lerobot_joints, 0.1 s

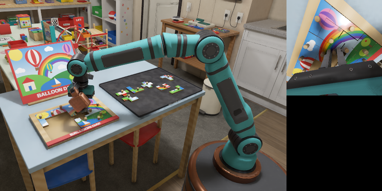R joints -75 27 79 0 74 -83, 276 826 814, 0 0 -100, -37 -93 0, 18. Camera -649 838 1422, 82 -28 -50, -29 -96 6
{"j1.pos": -75.4, "j2.pos": 27.1, "j3.pos": 78.8, "j4.pos": -0.1, "j5.pos": 74.0, "j6.pos": -82.7, "grip.pos": 16}

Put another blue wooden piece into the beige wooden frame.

{"j1.pos": -75.5, "j2.pos": 27.0, "j3.pos": 78.4, "j4.pos": -0.1, "j5.pos": 74.5, "j6.pos": -82.7, "grip.pos": 23}
